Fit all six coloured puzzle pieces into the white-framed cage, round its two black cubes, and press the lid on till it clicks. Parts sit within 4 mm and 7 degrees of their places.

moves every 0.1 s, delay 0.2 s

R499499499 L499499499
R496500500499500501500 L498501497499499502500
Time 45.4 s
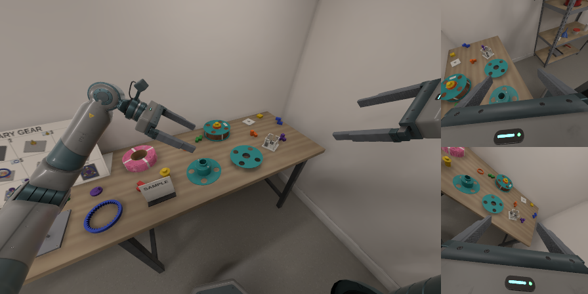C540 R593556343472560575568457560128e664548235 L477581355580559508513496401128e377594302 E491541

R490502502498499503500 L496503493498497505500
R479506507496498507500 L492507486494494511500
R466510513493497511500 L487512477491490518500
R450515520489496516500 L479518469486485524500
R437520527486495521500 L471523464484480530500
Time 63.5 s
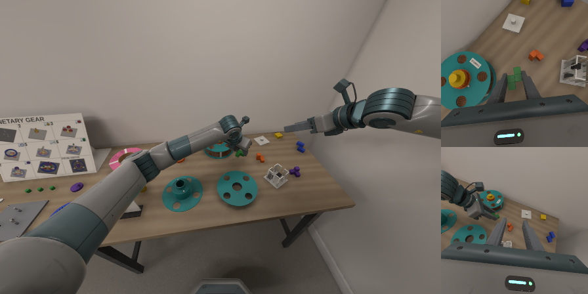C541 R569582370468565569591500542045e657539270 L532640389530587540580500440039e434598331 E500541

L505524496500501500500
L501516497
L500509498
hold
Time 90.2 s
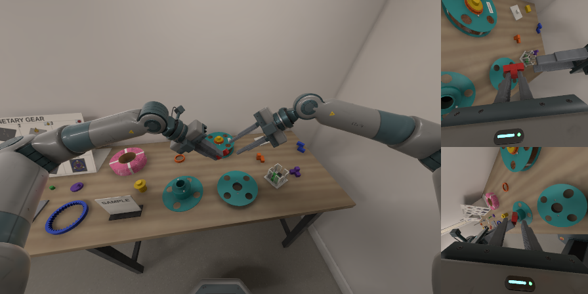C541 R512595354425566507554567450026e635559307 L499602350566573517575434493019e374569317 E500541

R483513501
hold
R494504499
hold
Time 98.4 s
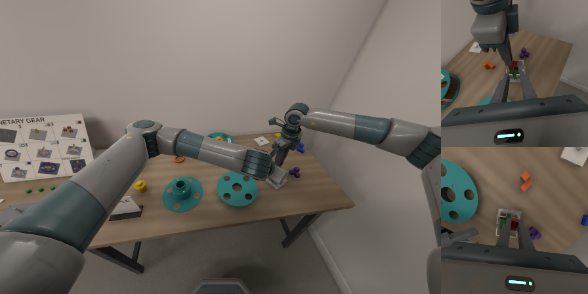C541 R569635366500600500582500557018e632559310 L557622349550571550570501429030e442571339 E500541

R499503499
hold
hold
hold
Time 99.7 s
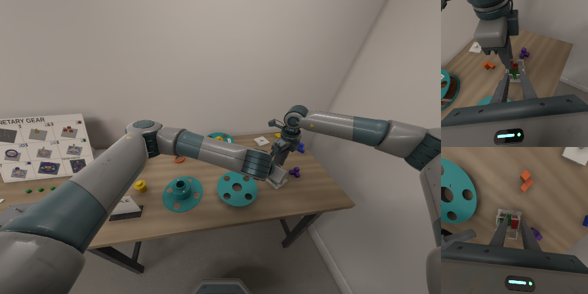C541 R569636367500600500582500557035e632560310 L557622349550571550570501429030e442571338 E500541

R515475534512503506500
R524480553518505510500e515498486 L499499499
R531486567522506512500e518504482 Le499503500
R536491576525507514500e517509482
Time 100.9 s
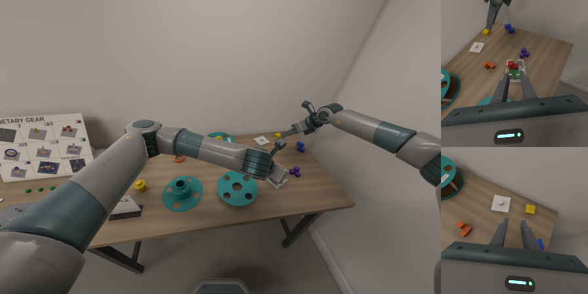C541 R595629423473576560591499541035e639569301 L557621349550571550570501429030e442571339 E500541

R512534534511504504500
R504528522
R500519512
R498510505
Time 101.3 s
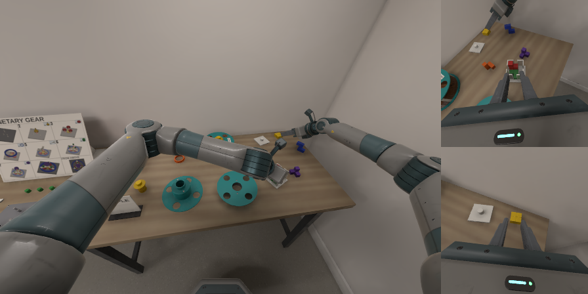C541 R601639436471565570593500538035e632580305 L557621349550571550570501429030e442571338 E500541

hold
hold
hold
hold
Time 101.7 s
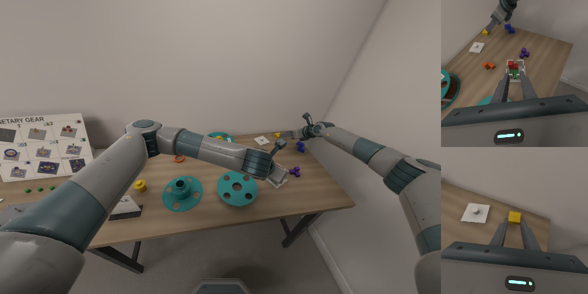C541 R601642437472564571593500537035e631582306 L557621349550571550570501429030e442571339 E500541

hold
R499498499500500500518
hold
hold
hold
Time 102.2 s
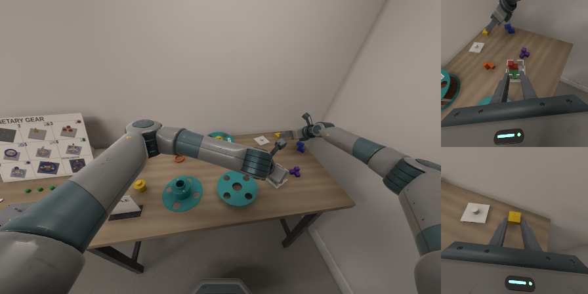C541 R601642437472564571593500537053e631582306 L557621349550571550570501429030e442571338 E500541

R498501501
R496505505500501500500
R494510510
R491514515500502501500
R491515516
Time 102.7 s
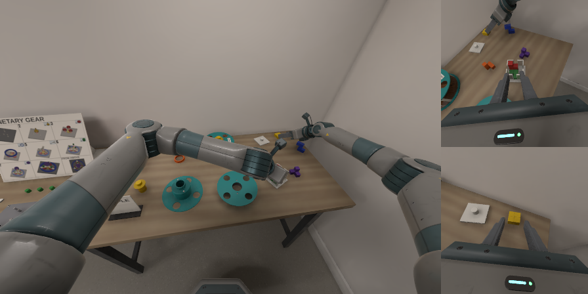C541 R601643438472564571593500537053e629583307 L557621349550571550570501429030e442571339 E500541

R492513515
R494508510
R496503505
hold
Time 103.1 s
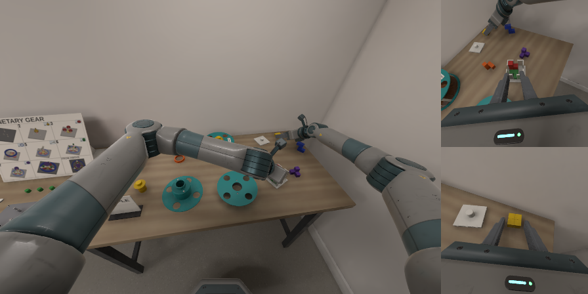C541 R598648443472564572593501536053e622586312 L557621349550571550570501429030e442571338 E500541

hold
R499498499
hold
hold
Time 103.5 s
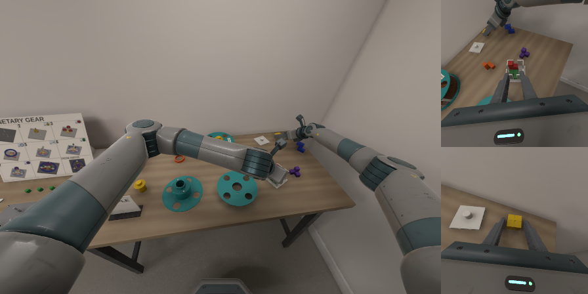C541 R598649445472564572594501535053e621587313 L557621349550571550570501429030e442571338 E500541

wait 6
R499497498500500500481 L499499499500500500536
hold
hold
R498498498
R498495498 L497498500499499499500
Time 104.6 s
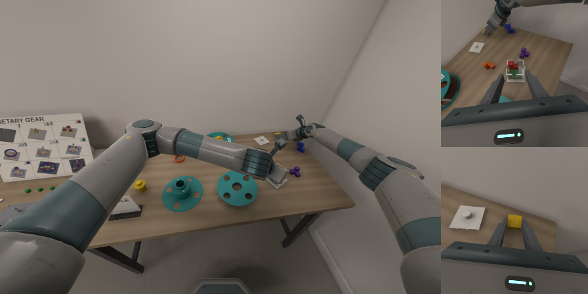C541 R598649445472564572594501535038e621587313 L557621349550571550570501429066e442571338 E500541

R498489498500500499495 L494496503497498497500
R496479496500499500500 L488493508493495493500
R491466493500497501500 L480489515487492489500
R478460484499492504500 L471484522481487484500
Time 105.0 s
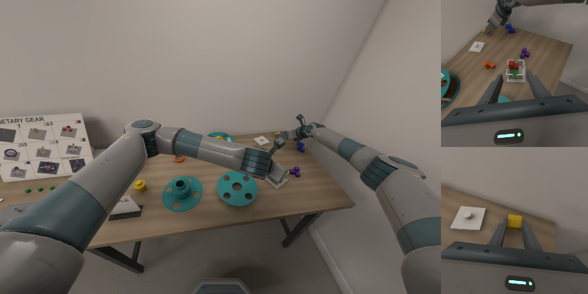C541 R598647444473564572594501535038e622585312 L556621350550571549572497430066e440571338 E500541

R462459472497486508500 L462480530476483479500e439514492
R446462461495481512500 L456476535472480475500
R437465453495477514500 L452473538470479473500
R432465450495475515500 L451471540468478472500
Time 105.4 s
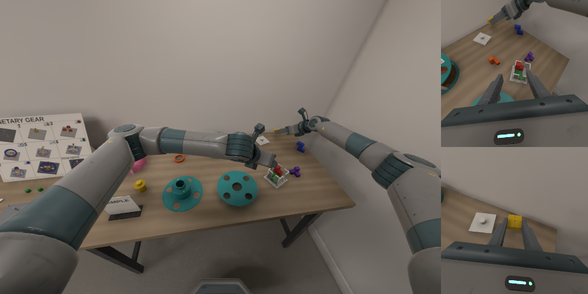C541 R589635438461564567589507545038e627581309 L546615358557571541578468446066e424575337 E500541

R431465448495474516500 L450471541468478472500
R430464447494474516500 L450470542468477472500
R431464447494474516500 L450470542468477472500e453514478
R431463446494474516500 L451471541469477473500e459512479
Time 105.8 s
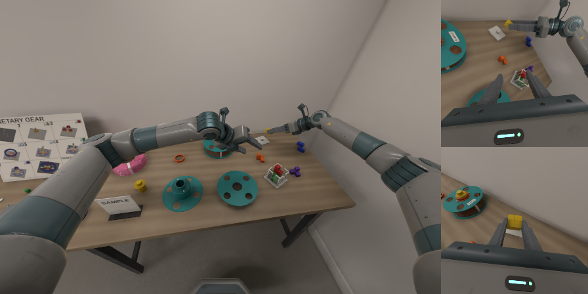C541 R569625424436559550572523565038e630582306 L532607371569566532572433482066e405581331 E500541

R432463446495474516500 L453471540470478474500
R434464447495474515500 L461477536474481477500
R438466449495475515500e482506513 L473483532478484480500
R445469454495478513500e481505514 L487492525485489486500
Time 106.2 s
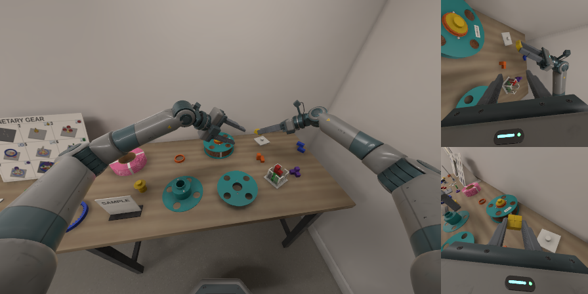C541 R548614408417549527548537580038e628584308 L518599383578555529551417522066e393584325 E500541

R454473461496481511500 L500499517491493492500
R465478470497486509500 L506503509496497496500
R475485478498490506500 L507503504
R484490485498494504500
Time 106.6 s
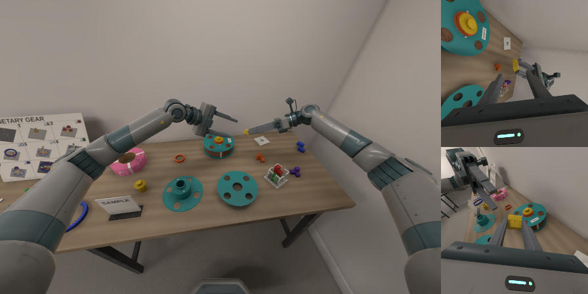C541 R533606396408539507525545586038e624585311 L516597390582550529537416538066e393587324 E500541

hold
hold
R498498498500499501500
hold
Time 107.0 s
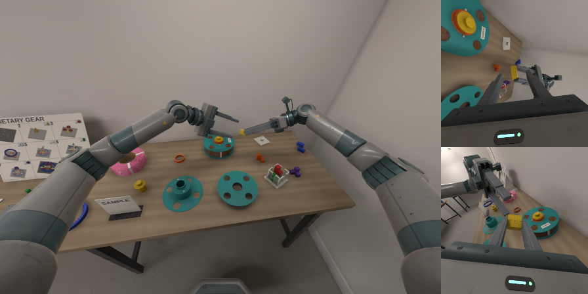C541 R529604392407536501519547586038e623586312 L517598391582549529537415539066e394588324 E500541

hold
hold
hold
hold
R500499499 L499499498
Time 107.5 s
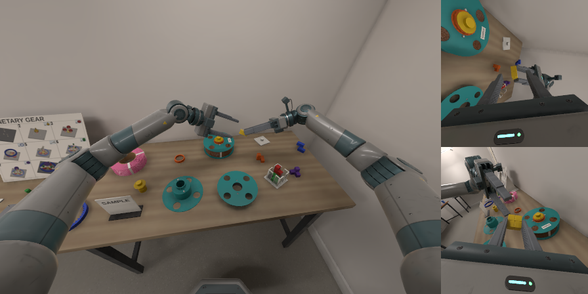C541 R529604392406535501518547586038e622586312 L517598391582549530537415539066e394588324 E500541

R500500499 L498499498
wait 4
L505502500500500500464
L511506501501499500500
L518510503
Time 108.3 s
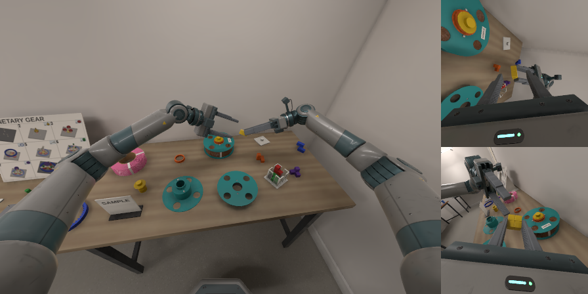C541 R529604392406535501518547586038e622587312 L516598391582549530537415539066e394588324 E500541

L522512505
L521512505
L517510505
hold
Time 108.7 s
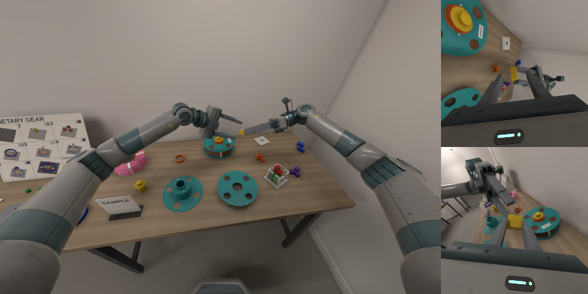C541 R529604392406535501518547586038e622586312 L522602392582549530537415538054e399590325 E500541

hold
L501500499
hold
hold
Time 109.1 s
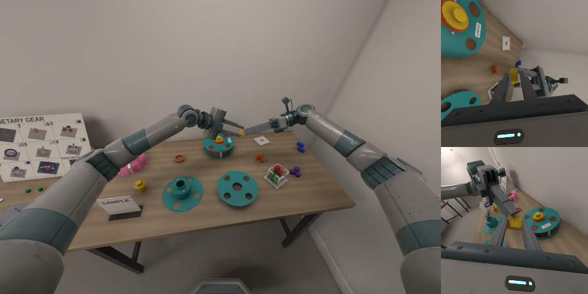C541 R529604392406535501518547586038e622586312 L525604393582549531537415538030e401591326 E500541

L500499499500500500485
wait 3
L499498499500500500495
hold
hold
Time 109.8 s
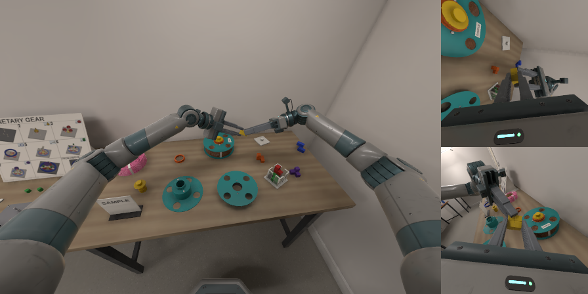C541 R529604392406535501518547586038e622586312 L525604393582549530537415538018e401591326 E500541

R499499499500500499511
hold
hold
hold
R500499499
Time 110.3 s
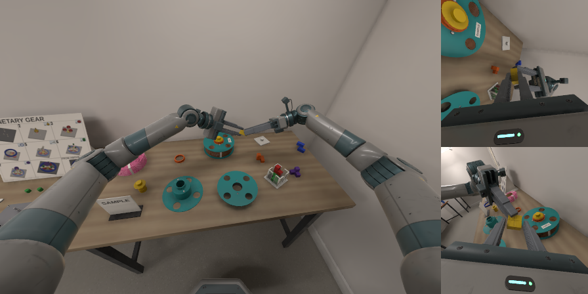C541 R529604392407536501519547586049e622586312 L525603393582549530537415538018e401591326 E500541

R505497499
R514494498
R530488498501500500500
R545485496502499500500 L500499498
R560489490505495499500 L503500496502501502500
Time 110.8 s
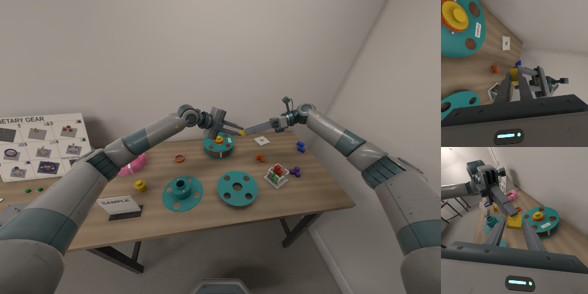C541 R531603392407536501519547586049e624585311 L525603393582549530537415538018e402591326 E500541

R569499482509491498500 L506502493505503504500
R573511472514486497500 L514504488509508507500
R574521466518483497500 L521506482513512511500
R573528461520480496500 L529509476519517515500
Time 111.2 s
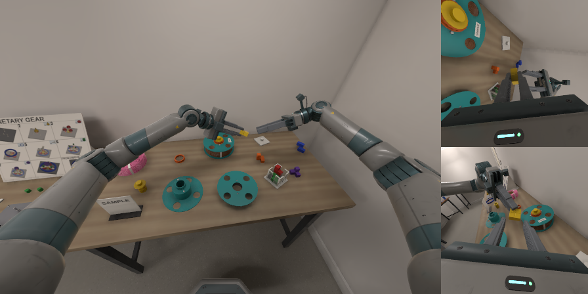C541 R549601389407537498515542590049e630583306 L526604392581550530539415536018e402590327 E500541

R573530460521479496500 L536511470523520519500
R570531460520479496500 L541514467526523521500
R567530462519480496500 L543514465528524522500e538476518
R558526467517482496500 L543515465529525523500e541476517
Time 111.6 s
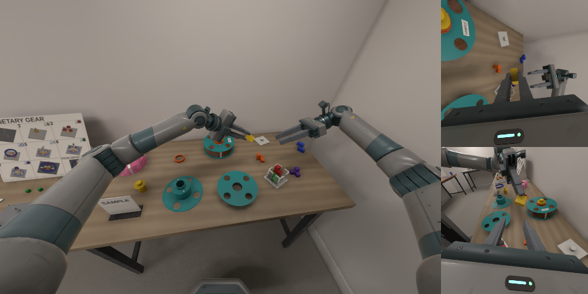C541 R572610378410542488498522598049e636584300 L535607385578557527556418511018e410586331 E500541

R549522472514485496500 L543514465529525523500e545472517
R535515479511489497500 L543514465528526524500e549474515
R524510486507492498500 L543514465528526524500e553474513
R513505491 L543514466528526523500e556472511
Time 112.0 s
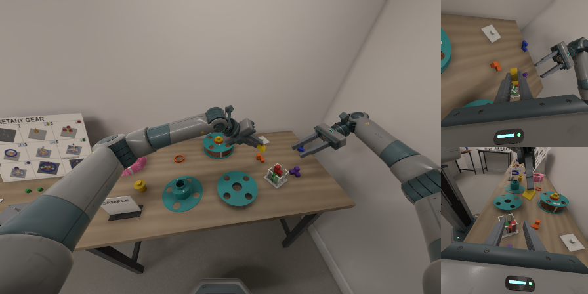C541 R590618369415548481480504598049e639584296 L549612375570567527572437471018e422578336 E500541

L542513467528525523500
R501500497501499499500 L540512469527524522500
L537512471525522520500
L530515476521518516500
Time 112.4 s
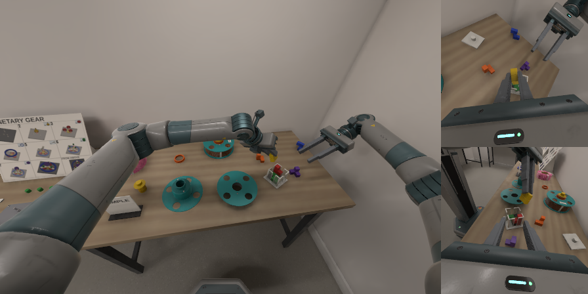C541 R595620366416550478475500597049e639584296 L562617365560574530571469436018e439569339 E500541

L522519482516513512500
L513520489510508507500
L506518494
hold
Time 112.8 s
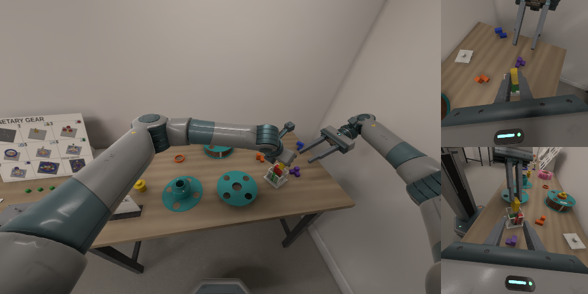C541 R595620366416550479475500597049e639583296 L571622358553577537560497420018e451566338 E500541

L499506498
hold
hold
L499499499
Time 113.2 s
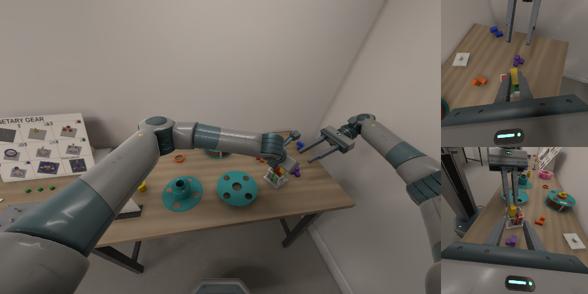C541 R595620366416551479475500597049e639583295 L573626357552577537558500418018e453568338 E500541

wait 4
L499501498
L500503498499500500500
L500505498
L500506499
